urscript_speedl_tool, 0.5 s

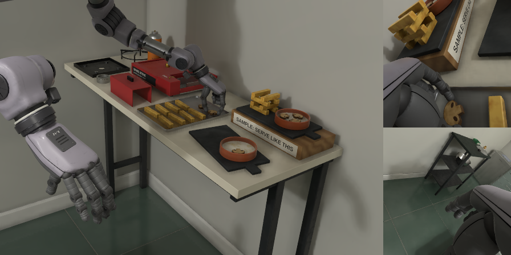R -170 434 595, 0 100 0, 92 0 -40, 96, tips 15 -12 123, 26 105 124, 5 106 125, -16 106 122, -40 102 103. L 116 633 1462, 0 100 0, -96 0 27, 21, tips 15 -21 124, 23 -71 125, 5 -43 72, -11 -40 64, -27 -38 57. Base. Camera 652, 2 44 90, 100 -5 0

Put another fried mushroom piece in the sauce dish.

speedl(in_tool([0.000, 0.000, 0.000, 0.00, 0.00, 0.00]), a=5) # right
rq_move(0) # right
set_thumb([0.000, 0.000, 0.000]) # right
set_index([0.000, 0.000, 0.000]) # right
set_middle([0.000, 0.000, 0.000]) # right
set_ring([0.000, 0.000, 0.000]) # right
set_little([0.000, 0.000, 0.000]) # right
speedl(in_tool([0.164, -0.104, -0.085, 0.00, 0.00, 0.42]), a=5) # left
rq_move(240) # left
set_thumb([-0.002, 0.003, -0.001]) # left
set_index([0.000, -0.002, 0.001]) # left
set_middle([0.000, 0.000, -0.005]) # left
set_ring([0.000, -0.002, -0.006]) # left
set_little([0.000, -0.002, -0.004]) # left
set_base([0.000, 0.000, 0.000])
